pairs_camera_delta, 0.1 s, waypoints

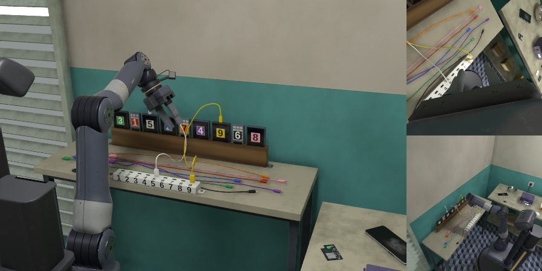R -95 -41 1577, 53 84 10, 56 -26 -79, 46. Base. Camera 1639, -2 -92 -38

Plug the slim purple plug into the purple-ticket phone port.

position x=+27 y=+1 z=-5 rotation rx=-7.5 ry=-10.4 rz=-1.2 | base forward=+0 left=+0 turn_left=+0.0
